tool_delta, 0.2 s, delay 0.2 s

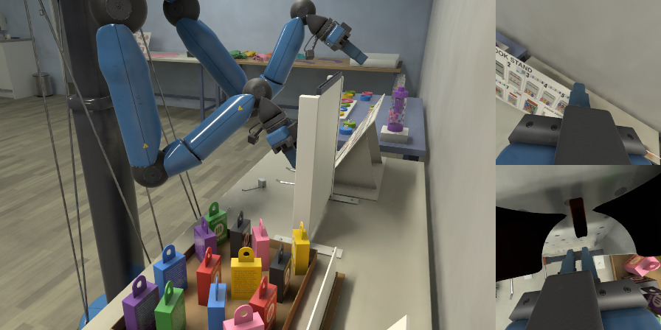R 142 370 878, 53 82 -22, -38 0 -92, 16. L 341 130 1158, 80 58 -16, -6 -18 -98, 0. Base. Camera 1301, 0 38 93, 100 0 0

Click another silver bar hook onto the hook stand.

R507500503500500500499 L500500500500500500501 B500500500
